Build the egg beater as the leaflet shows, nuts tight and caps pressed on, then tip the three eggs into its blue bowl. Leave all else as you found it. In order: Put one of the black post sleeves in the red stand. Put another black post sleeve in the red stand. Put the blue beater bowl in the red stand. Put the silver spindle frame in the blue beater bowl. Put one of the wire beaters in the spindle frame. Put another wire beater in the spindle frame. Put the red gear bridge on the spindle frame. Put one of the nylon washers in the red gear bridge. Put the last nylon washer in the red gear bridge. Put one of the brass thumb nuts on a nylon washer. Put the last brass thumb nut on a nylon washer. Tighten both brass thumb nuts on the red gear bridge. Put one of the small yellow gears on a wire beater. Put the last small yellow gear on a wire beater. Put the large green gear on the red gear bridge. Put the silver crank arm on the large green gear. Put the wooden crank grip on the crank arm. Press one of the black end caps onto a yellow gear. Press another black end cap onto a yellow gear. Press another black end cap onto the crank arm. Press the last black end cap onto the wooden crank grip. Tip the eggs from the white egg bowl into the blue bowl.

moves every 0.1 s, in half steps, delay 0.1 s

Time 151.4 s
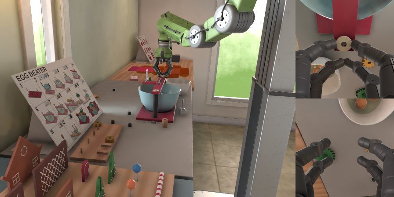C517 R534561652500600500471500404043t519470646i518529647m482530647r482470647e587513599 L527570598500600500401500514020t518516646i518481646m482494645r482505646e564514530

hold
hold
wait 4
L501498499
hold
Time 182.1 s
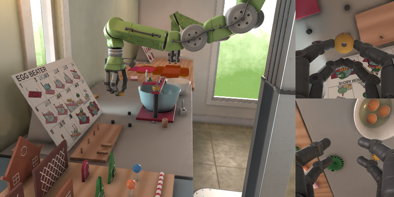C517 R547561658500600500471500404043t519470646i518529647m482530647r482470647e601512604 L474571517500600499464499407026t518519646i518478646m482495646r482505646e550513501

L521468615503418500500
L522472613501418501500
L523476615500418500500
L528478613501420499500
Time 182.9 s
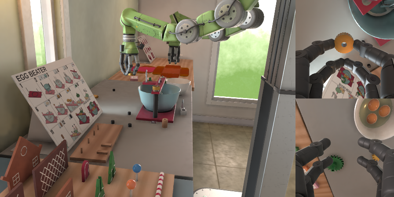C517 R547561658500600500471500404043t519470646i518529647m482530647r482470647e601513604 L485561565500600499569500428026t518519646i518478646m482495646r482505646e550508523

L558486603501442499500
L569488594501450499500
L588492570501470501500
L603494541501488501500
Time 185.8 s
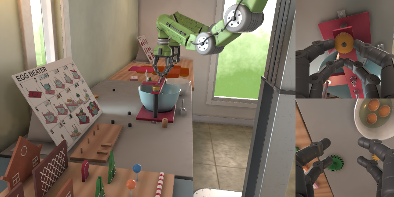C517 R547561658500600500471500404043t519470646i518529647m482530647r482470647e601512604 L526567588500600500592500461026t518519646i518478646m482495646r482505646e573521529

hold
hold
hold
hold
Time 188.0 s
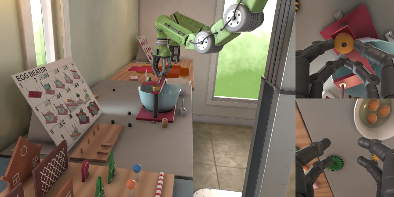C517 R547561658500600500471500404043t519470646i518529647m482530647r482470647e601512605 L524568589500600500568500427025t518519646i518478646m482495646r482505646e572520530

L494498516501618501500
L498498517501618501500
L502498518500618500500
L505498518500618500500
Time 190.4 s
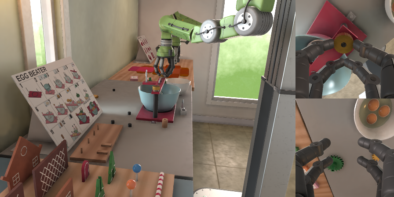C517 R547561658500600500471500404043t519470646i518529647m482530647r482470647e601512605 L529568589500600500590500543025t518519646i518477646m482495646r482505646e576508527

hold
hold
Rt500502500i500497500m500497500r500503500 L501498499t500488496i500519494m500518491r500482491
Rt500508500i500492500m500491500r500509500 Lt500496498i500507498m500506497r500494497
Rt500503500i500498500m500498500r500502500 Lt500501500i500499500m500499500r500501500
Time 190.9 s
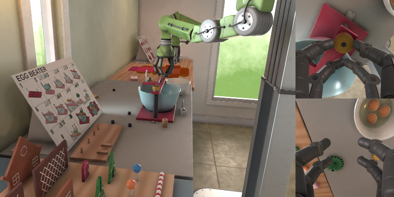C517 R547561658500600500471500404043t519470646i518529647m482529647r482471647e601512605 L529568589500600500592500538026t518519646i518477646m482494646r482505646e576508527

Rt500508498i500487497m500487497r500513497 L501494499t500501500i500499500m500499500r500501500
Rt500501500i500498500m500498500r500502500 L501480499t500501500i500498500m500499500r500501500
R498496496500496500500t500503500i500496500m500496500r500504500 L501466499500498500500t500502500i500498500m500498500r500502500
R488482484500478500500t500502501i500500501 L500462492500484500500t500505500i500495500m500493500r500507500
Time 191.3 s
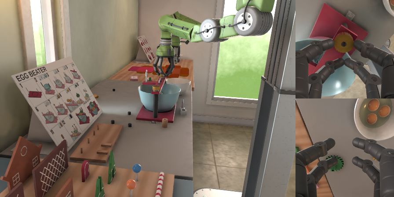C517 R547561658500600500471500404025t519478645i518519645m482520645r482481645e601512605 L529566589500600500592500538030t518521646i518475646m482492646r482507647e576507527

R474468469500456500500t500503501 L495468482500464500500t500510500i500491500m500483500r500517500
R462460455500430500500t500507498i500488496m500488496r500512496 L491468474500438500500t500507500i500493500m500482500r500519500
R453456447500412500500t500517493i500474489m500474489r500526489 L490466467500418500500t500503500i500497500
R453458445501402501500t500503499i500497499m500497499r500503499 L488466462500406500500t500499500i500502500
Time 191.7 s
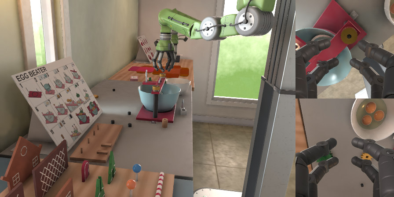C517 R542556653500600500500500400020t519481646i518517646m482517645r482483646e600509604 L528559586500600500580500560046t518529646i518468646m482479646r482521647e575506526

R457464443500398500500t500494503i500511504m500511504r500489504e483486492 L488468462500402500500i500504500e498492485
R463472443500396500500i500515506e483498492 L489470464500398500500i500504500
R464478444499396501500e484496491 L491474465499398499500
R467484441499398501500e488496489 L492480466499400499500
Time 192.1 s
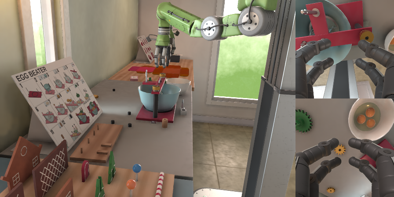C517 R533549642500600500567500425018t519482646i518516646m482516646r482484646e596505602 L525553579500600501523499597043t518529646i518470646m482473646r482528646e576505522

R470488441500398500500e487498488 L491480465499400499500e497502495
R475498438500398500500e492500485 L492484464499400499500e499506486
R479502436500396500500e495500485 L494484462499400501500e502502483
R484508434500396500500e499504483 L494490462499400501500e505500483
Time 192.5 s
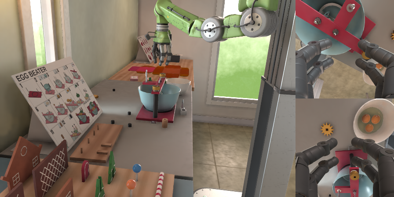C517 R526547630500600500599500489022t519481647i518519647m482519646r482481646e594504599 L523549572501600501452500588041t518528646i518471646m482472646r482528646e575507519

R488510436499398501500e502510483 L494490462500400500500e503494481
R495518434499398501500e508514483 L495494463499398499500e502494483
R501524433500398500500 L495496463499398499500
R505528432500398500500e516514482 L495498463500400500500e505496483
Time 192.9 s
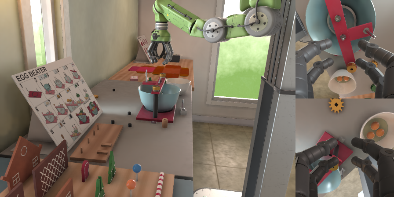C517 R523550617500600500580500560022t519481647i518519647m482519646r482481646e595506595 L521547565500600500406500534041t518528646i518472646m482472646r482528646e576506515

R510532431500398500500e519518482 L495498463500400500500e507494480
R514536430499400501500 L498500463500400500500e505498483
R517540430500406500500 L498504463500398500500
R516536440500426500500 L497504465500398500500
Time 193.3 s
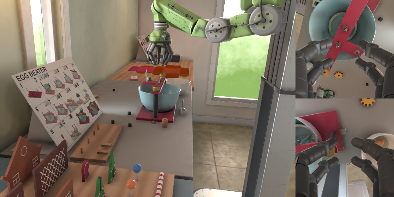C517 R524557603500600501519499598022t519481647i518519647m482519646r482481646e599509592 L520547557500600500407500463041t518528646i518472646m482472646r482528646e578506511

R514528454499448499500 L497506465499400499500
R510516474497472500500 L497508465499400499500
R505506491 L497510465500400500500
L497510465500400500500
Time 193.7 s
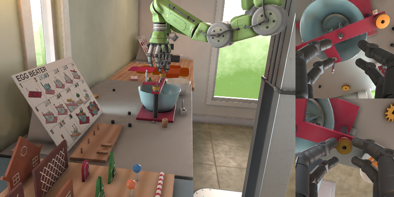C517 R527563593500600500478500598022t519481647i518519647m482519646r482481646e603510590 L519548550500600500456500410041t518528646i518472646m482472646r482528646e579511508

L498512463500400500500
L499514465499400499500
L499518465499398499500
L498520463500398500500
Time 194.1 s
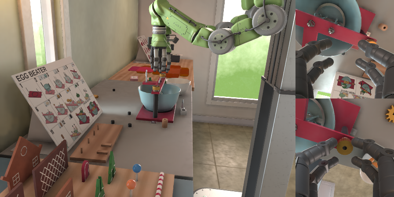C517 R527563593500600500478500598022t519481647i518519647m482519646r482481646e603511590 L518551543500600501527501404041t518528646i518472646m482472646r482528646e580516505

L498522463500400500500
L499524462500400500500
L499526462499400501500
L499528462497402500500
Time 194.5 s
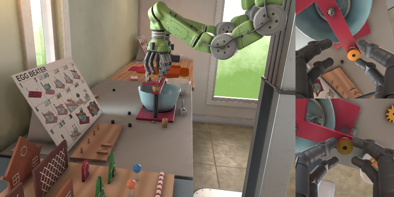C517 R527563593500600500478500598022t519481647i518519647m482519646r482481646e603511590 L517556535500600501584500446041t518528646i518472646m482472646r482528646e581521502

L501530463499410499500
L501526469500428500500
L502520477500448500500
L502510486500472500500
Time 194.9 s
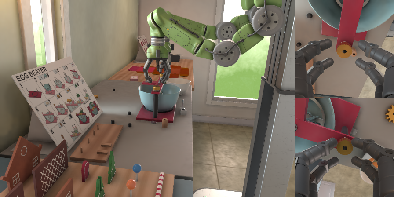C517 R527563593500600500478500598022t519481647i518519647m482519646r482481646e603511590 L517562528500600500600500506041t518528646i518472646m482472646r482528646e583527500

hold
L503500500
hold
hold
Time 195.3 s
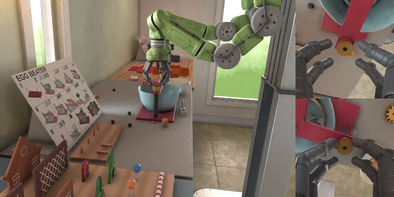C517 R527563593500600500478500598022t519481647i518519647m482519646r482481646e603511590 L517563526500600500598499519041t518528646i518472646m482472646r482528646e584528499

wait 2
L500498500
hold
Le512466495
hold
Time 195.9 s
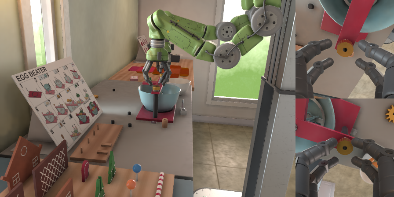C517 R527563593500600500478500598022t519481647i518519647m482519646r482481646e603511590 L517563526500600500598500518041t518528646i518472646m482472646r482528646e583528499

hold
R503502500500490500500t500502499i500497499m500498499r500502499 L503498500500492500500t500495500i500505500m500505500r500495500
R503504500500484500500t500506498i500492498m500493498r500507498 L503500500500484500500t500490500i500510500m500510500r500490500
R503504500500488500500t500501500i500498500m500499500r500501500 L503502500500478500500t500497500i500506499m500506499r500494499
Rt500503499i500495499m500495499r500505499 L503504500500472500500i500501500m500501500r500499500
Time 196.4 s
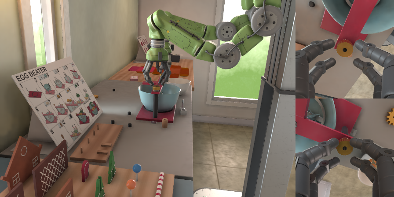C517 R527563593500600500472500596014t519485645i518514645m482516645r482484645e604511590 L517563526501600500597499526029t518522646i518478646m482478646r482522647e583528499

Rt500497501i500504501m500503501r500497501 L503504500499470501500t500497500i500503500m500503500r500497500
L503502500499468501500t500493498i500508498m500508498r500492498
L501502499501472501500t500499500i500501500m500501500r500499500
R503500500500498500500 L501504499501476501500t500501500i500500501m500500501r500499500
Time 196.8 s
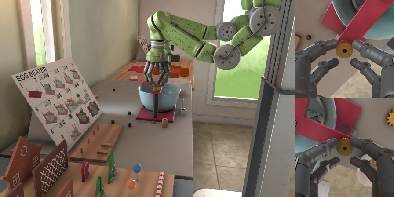C517 R527564593500600500471500596018t519482646i518517646m482517646r482483646e604511590 L517564526500600500589500546020t518518645i518483645m482484645r482517645e584529499

R503504500500492500500 L501504499500482500500t500495499i500508498m500508498r500492498
R503510500500488500500 L503506500500488500500t500500501i500500501m500500501r500500501
R503516500 L503510500t500498500i500504499m500504499r500497499
R501516499 L503514500t500501501i500496501m500495501r500505501
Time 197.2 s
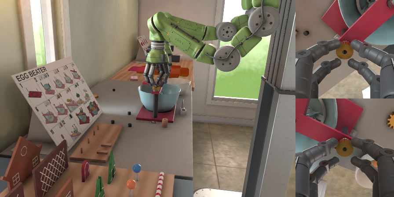C517 R527565593500600500466500594020t519482646i518518646m482518646r482482646e604511590 L517566526500600500583500556017t518518646i518485646m482486646r482514645e584531499

R501514499 L503514500r500503501
R501510499501500501500 L501510499i500497501m500496501
hold
R503500500
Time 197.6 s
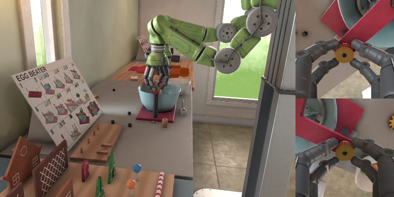C517 R527568593500600500465500594020t519482646i518518646m482518646r482482646e604512590 L517568526500600500583500556020t518518646i518482646m482482646r482518646e584533499

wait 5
R501500499 L503500500
hold
R503500500
hold
hold
R501498499500502500500t500505500i500496500m500496500r500504500 L501498499500502500500t500496500i500505500m500505500r500495500
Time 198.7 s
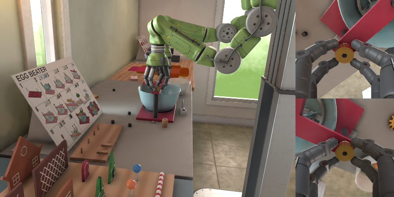C517 R527568593500600500465500594020t519482646i518518646m482518646r482482646e604512590 L517568526500600500583500556020t518518646i518482647m482482646r482518647e584533499

R500498500500508500500 L501498499500508500500
R501500501500514500500t500505500i500495500 L501500499500516500500t500496500i500505500m500505500r500495500
R503500500500524500500m500496500r500504500 L503500500500524500500t500499500i500503499m500503499r500497499
R503500500500542500500t500505498i500492497m500493498r500507498 L503500500500542500500t500493498i500510496m500510496r500489496
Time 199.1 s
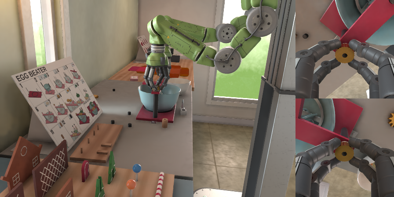C517 R527568593500600500472500596011t519487647i518514646m482514646r482485646e604513590 L517568526500600500587500549012t518514646i518486647m482486647r482513647e584533499

R503498500500564500500t500510496i500486494m500487495r500514495 L503498500500564500500t500488495i500518492m500518492r500482492
R503498500500590500500t500510495m500487494r500513494 L503498500500592500500t500486494i500521490m500521490r500479490
R501498499500610500500t500510496i500488495m500489495 L503498500500612500500t500491495i500516492m500515493r500485492
R503498500500618500500i500488495r500511495 L503498500500620500500t499493496i500514493m500512494r500487493
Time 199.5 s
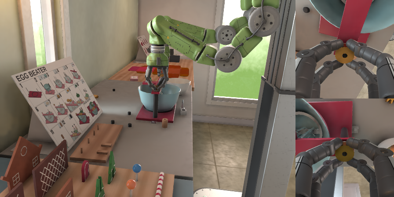C517 R527569593501600500524500597005t519490645i518510645m482510645r482489645e604515590 L517569526500600500600500498003t519509645i518490645m482491645r482510645e585531499

R503498500501620501500i500487494m500488495r500512495 L503496500500622500500t499494497i500513494r500487494
R503498500501622501500t499510496i500485493m500487494r500513494 L503496500500624500500i500512494m500511495r500487494
R503498500500622500500i500486494 L503496500500624500500t499493497i500514494m500513494r500486494
R501496501499622501500t499509496i500487495m500488495r500512495 L503496500501624501500r500486493
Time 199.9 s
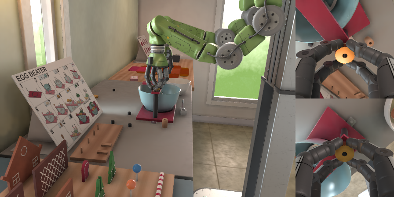C517 R527569593500600500590500544003t519490646i518510645m482510645r482490645e603519590 L517569526500600500562500422004t519509645i518490645m482491645r482510645e585529498

R503496500500622500500t499508497i500489496m500490496r500511496 L503498500501624501500
R503498500500622500500t499507497i500490496m500491496r500510496 L503498500500624500500m500512494
R501498501500622500500t499506497i500491496m500492497r500509496 L503496500500624500500i500513494r500486494
R501498501500622500500t499505498i500493497m500494498r500507497 L503496500500624500500
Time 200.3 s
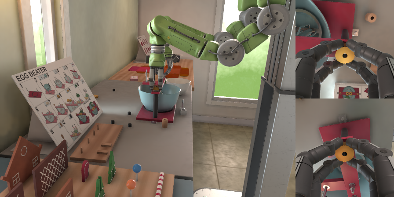C517 R527569593500600500592500460004t519490646i518510646m482510645r482490645e603523590 L517569526500600500479500402004t519509645i518490645m482491645r482510645e586526498

R503498500500622500500t499504498i500494498m500494498r500506498 L503498500500624500500
R503498500500622500500m500495498r500505498 L503498500499624501500
R503498500500622500500i500494498 L503496500501622501500
R503498500500622500500t500504499i500495498r500505498 L501496499500624500500
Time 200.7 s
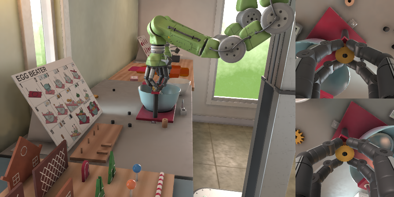C517 R527569593500600500528500404005t519490646i518511646m482511646r482489646e602526590 L517569526500600500411500455004t519509645i518490645m482491645r482510645e587522498

R503498500500622500500 L501498499500624500500
R503498500500620500500m500495498r500504498 L503498500500624500500t499494497m500511495r500487494
R503498500500620500500t499503499i500495498m500496499 L503496500501622501500
R503498500500622500500t499502499i500496499m500497499r500502499 L501496499501624501500i500512494
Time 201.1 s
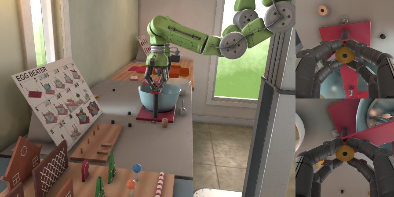C517 R527569593500600500444500417005t519490646i518511646m482511646r482489646e601530590 L517569526500600500409501541004t519509645i518490645m482491645r482510645e588519498

R503498500500622500500t499501499i500498499m500498499r500501499 L503496500500624500500
R503498500500622500500m500499499r500501500 L501496501500624500500i500513494
R501500501500622500500r500501500 L501498501500624500500t499493497m500512495r500486494
R501498501500622500500t500503499i500495498m500495498r500504499 L503496500501624501500
